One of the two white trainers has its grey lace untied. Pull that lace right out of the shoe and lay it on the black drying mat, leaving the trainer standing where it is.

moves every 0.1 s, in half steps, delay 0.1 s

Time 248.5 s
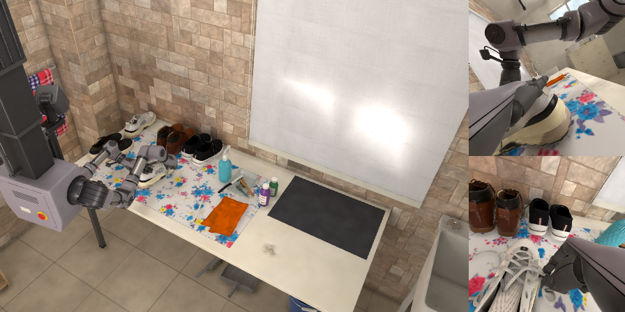C539 R403871679473595514580514558000t512546623i520547625m505544570r489540562l473538556e363843586 L363879663541586471417549526031t557397574i531354595m505347602r480356598l455373579e291840613

Rm500500497r500500497l500500498 Li494510511r506513512l501502503
Rm500500497l500500498 Li494510511r506513512l501502502
Rm500500497r500501497l500501498 Li494510510r506513512l501502503
R498496500500496500500m500500497l500501498 Li495508508r506513512l501503503
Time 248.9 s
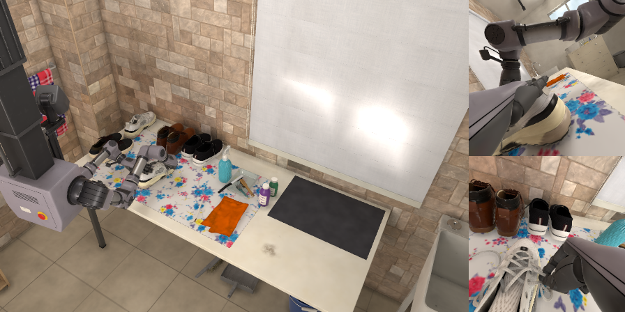C539 R404871679473595514580514558000t511546623i520547624m505544567r489540559l473538554e363843586 L363879663542586471417549526030t557397574i530357597m505347602r480356599l455375582e291840613

R498480502498486498500m500500497r500501498l500501498 Li495509508r506512512l501503503
R500464504496476498500m500501498r500501498l500501498 Li495508508r506512512l501503503
R501458506496474498500m500501498 Li495508508r506512511l501503503
R503458506496474498500r500501499l500501499 Li495507507r506512511l501503502
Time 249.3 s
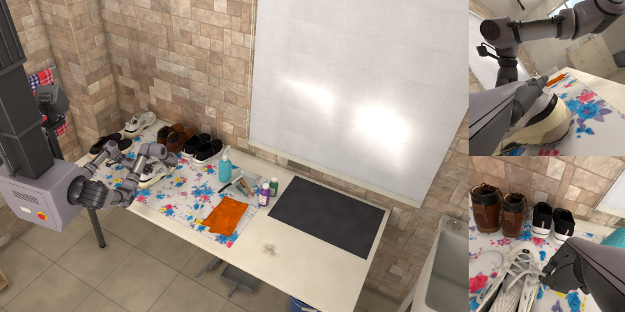C539 R404866680473596510573514567000t511546623i520547625m505544563r488542556l472539551e365840589 L363879663542587472417549527028t557397574i530360600m505347602r480356599l455376583e291840613

R501458506496472498500 Li495507507r506512511
R502462504498476498500r500501500 Li495507507r506511511l501502500
R502474500 Li495507507r506512511l501502500
Li495507507r506513512l501502501
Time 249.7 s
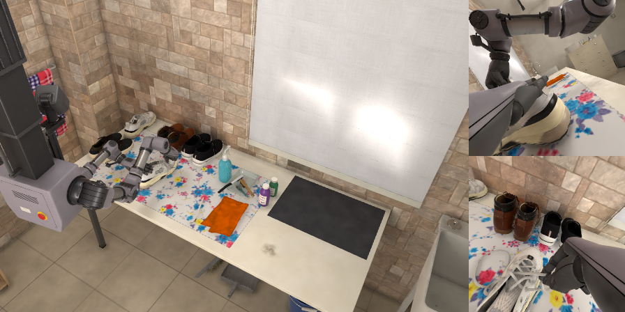C539 R404859682474596503562514577000t511547623i520548625m505545562r488542556l472540551e368837592 L363879662541586471417549527029t557397574i530359599m505347602r480355597l456378584e291840613

R504490498500500500500 Li495507507r506514513
Li495506507r506514514l501501502
Li495506507r506514514l501501502
Li495506507r506514514l501501503
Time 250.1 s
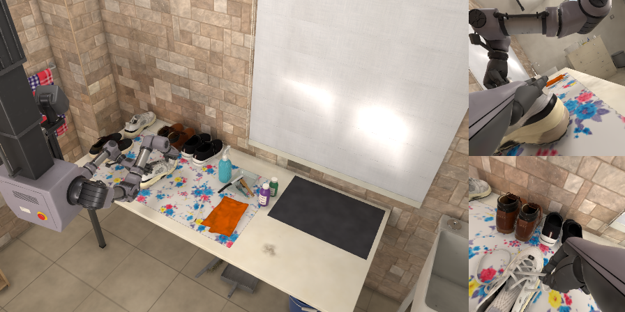C539 R404859682474596502560515578000t511547623i520548625m505545562r488543556l472540551e369836592 L362880662541586471417549527029t557396574i530358598m505347602r480354596l456378583e291840613

Li495506508r506515515
Li495506507r506515515l501502503
Li495506508r506515515
Li495506507r506515514l501502503
